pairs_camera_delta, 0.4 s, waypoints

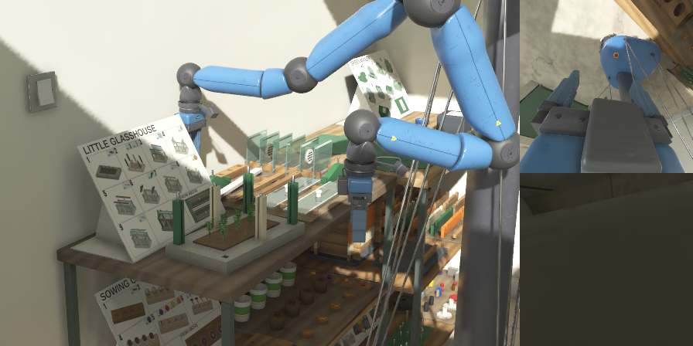R -198 -57 2345, -1 96 28, 48 -24 84, 35. L 211 119 1757, -1 96 28, 8 -28 96, 94. Base. Camera 734, 1 -96 -28

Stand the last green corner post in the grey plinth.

R: position x=-1 y=+5 z=+2 rotation rx=+0.0 ry=+0.0 rz=+0.1 grip=-35 | L: position x=+0 y=+0 z=+0 | base forward=+0 left=+0 turn_left=+0.0
